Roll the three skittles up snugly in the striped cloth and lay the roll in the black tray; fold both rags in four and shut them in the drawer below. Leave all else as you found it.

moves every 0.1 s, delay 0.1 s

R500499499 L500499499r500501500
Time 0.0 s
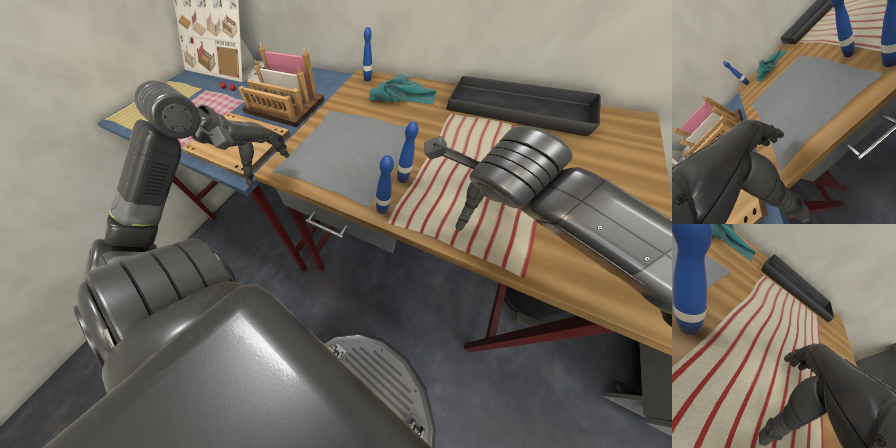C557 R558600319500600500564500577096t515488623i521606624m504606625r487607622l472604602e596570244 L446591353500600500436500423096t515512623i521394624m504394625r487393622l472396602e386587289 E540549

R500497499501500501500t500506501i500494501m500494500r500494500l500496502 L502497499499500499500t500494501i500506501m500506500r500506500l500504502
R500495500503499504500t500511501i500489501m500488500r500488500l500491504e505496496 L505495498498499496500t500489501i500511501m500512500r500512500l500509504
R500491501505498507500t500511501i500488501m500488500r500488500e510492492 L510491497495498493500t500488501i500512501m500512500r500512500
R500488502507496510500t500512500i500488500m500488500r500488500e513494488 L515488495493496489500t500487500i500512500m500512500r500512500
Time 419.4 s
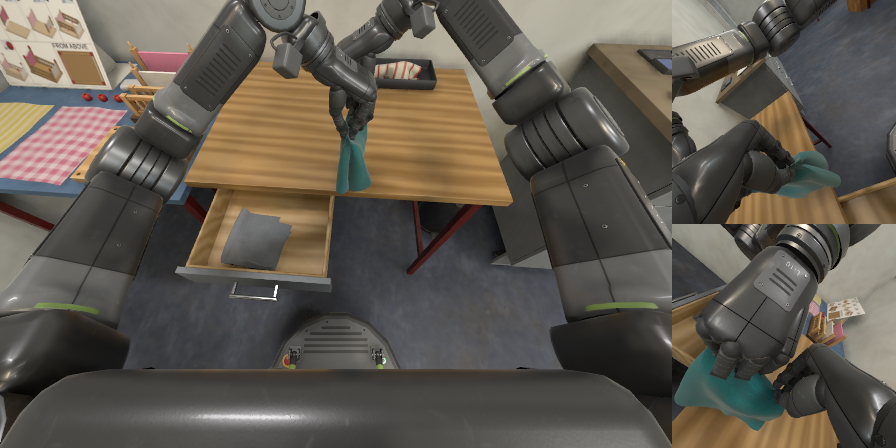C561 R506573367498600502400498505000t515537624i523550626m504549626r487547622l472549610e576552311 L506574342501600503400502497000t514467625i522452625m504450626r487453622l472452609e427564309 E500554

B464562490
B466560490
B467556491
B470553491
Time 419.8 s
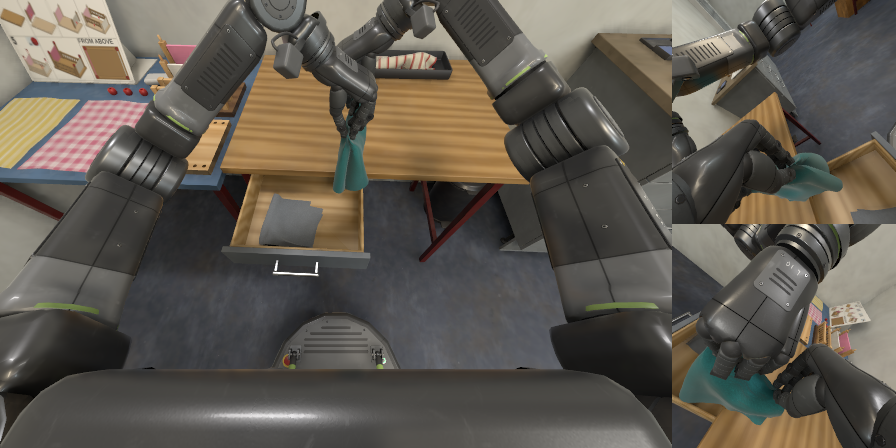C561 R507573367498600503400498505000t515537624i523550626m504549626r487547622l472549610e576552311 L506573342502600503400502497000t514467625i522452625m504450626r487453622l472452609e427564310 E500554

B472548492
B476542493
B479535495
B484527495
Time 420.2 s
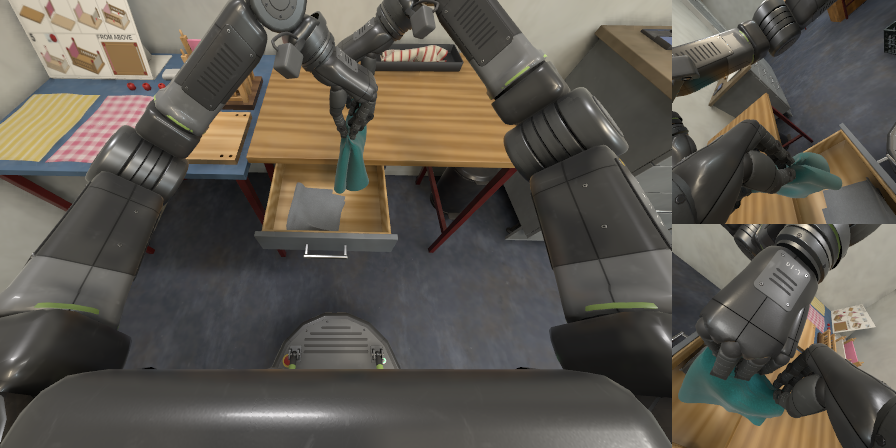C561 R507574367499600502400498505000t515537624i523550626m504549626r487547622l472549610e575552310 L506574342502600503400502497000t514467625i522452625m504450626r487453622l472452609e427564309 E500554

B489519497
B494510498
hold
hold
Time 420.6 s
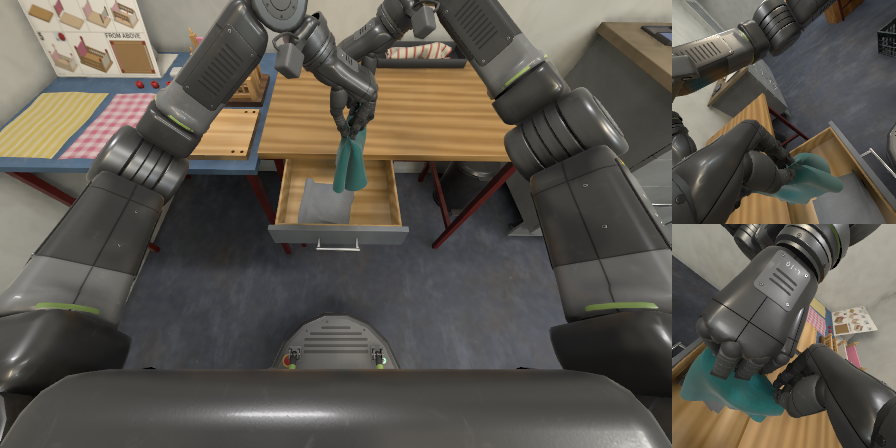C561 R507574367499600502400498505000t515537624i523550626m504549626r487547622l472549610e574552309 L507574342502600503400502497000t514467625i522452625m504450626r487453622l472452609e426564308 E500554

hold
hold
hold
hold
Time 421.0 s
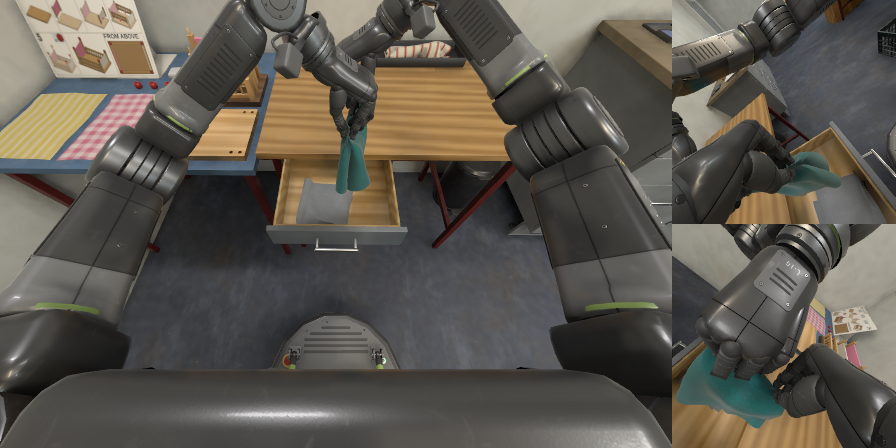C561 R506574367498600502400498505000t515537624i523550626m504549626r487547622l472549610e573552308 L506574342501600503400502497000t515467625i522452625m504450626r487453622l472452609e424564308 E500554

hold
hold
hold
hold
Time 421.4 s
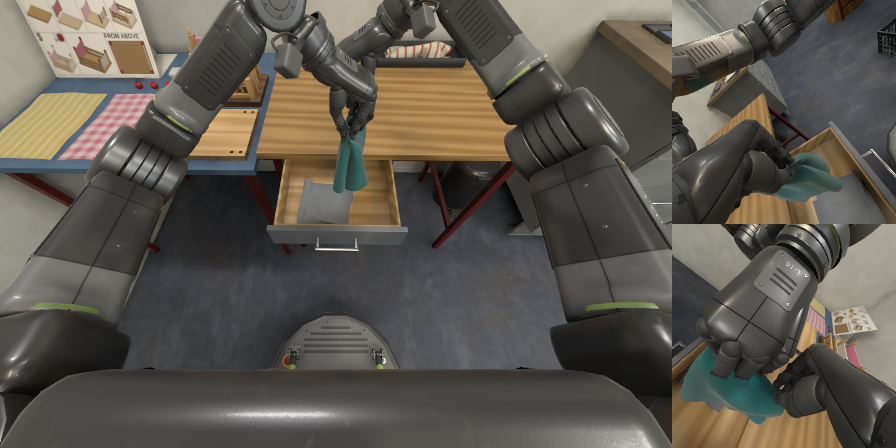C561 R506574367498600502400498505000t515537624i523550626m504549626r487547622l472549610e573551308 L506574342502600503400502497000t514467625i522452625m504450626r487453622l472452609e424564308 E500554

hold
hold
hold
hold
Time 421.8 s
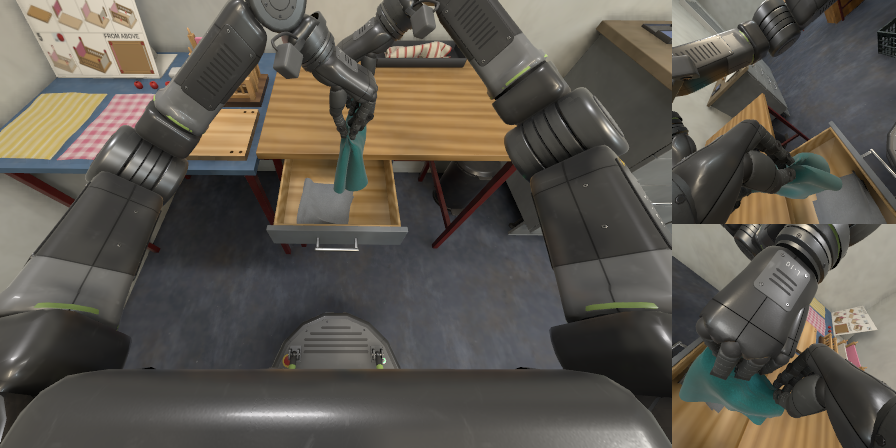C561 R506574367498600502400498505000t515537624i523550626m504549626r487547622l472549610e573552308 L506574342502600503400502497000t515467625i522452625m504450626r487453622l472452609e424564308 E500554

hold
hold
hold
hold
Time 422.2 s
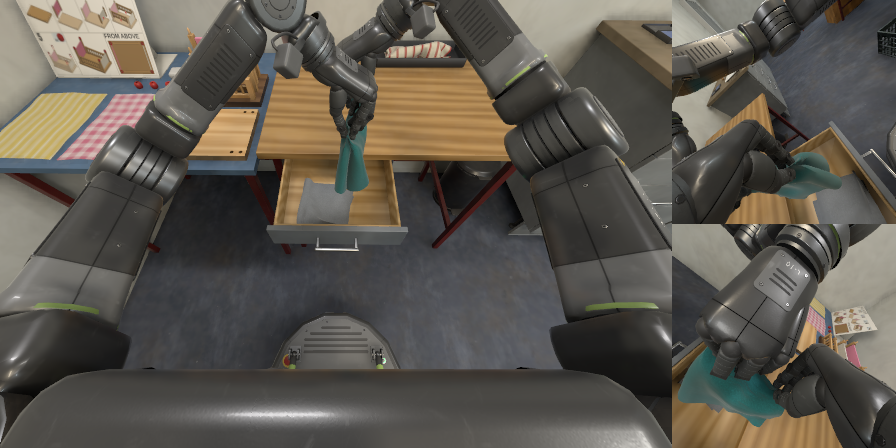C561 R506574367498600502400498505000t515537624i523550626m504549626r487547622l472549610e573552308 L506574342502600503400502497000t514467625i522452625m504450626r487453622l472452609e424564308 E500554

hold
hold
hold
hold
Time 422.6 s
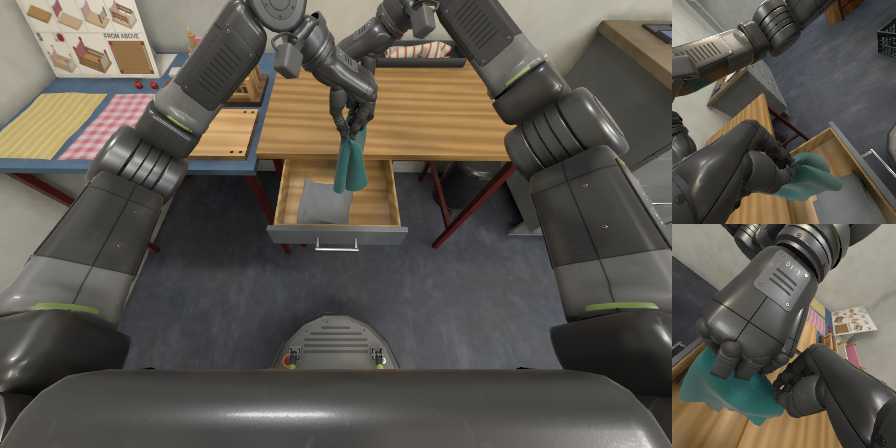C561 R506574367498600502400498505000t515537624i523550626m504549626r487547622l472549610e573552308 L506574342502600503400502497000t514467625i522452625m504450626r487453622l472452609e424564308 E500554

hold
hold
hold
hold
